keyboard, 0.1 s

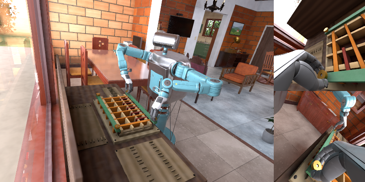R -11 514 1159, 0 100 1, 52 1 -85, 23, tips 14 27 124, 24 65 125, 6 66 126. L 179 513 793, 4 100 -4, 48 1 88, 23, tips 15 -27 124, 24 -65 125, 6 -65 125. Base. Camera 586, 5 40 92, 99 -13 0

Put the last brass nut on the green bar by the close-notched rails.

R> e6 x15 L> e6 x15
